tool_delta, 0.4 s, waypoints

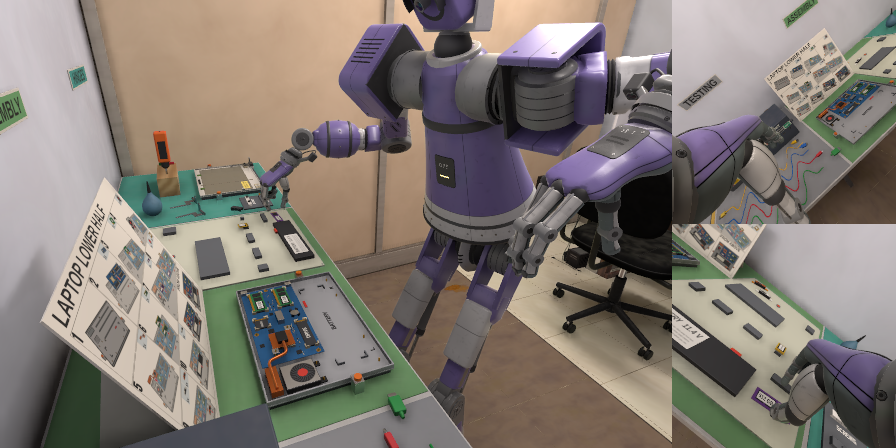R -192 485 1169, 0 100 -1, -89 -1 -46, 18, tips 15 24 125, 15 70 126, 6 43 74, -10 40 66. L 246 212 381, 0 100 0, 98 0 19, 96, tips 15 12 123, 21 -106 124, 4 -106 125, -13 -107 122. Base. Camera 528, 0 43 90, 100 1 0

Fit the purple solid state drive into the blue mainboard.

R491496511500500504500t500500500i499500500m501500499r500500501 L500500500500500499500 B500500500
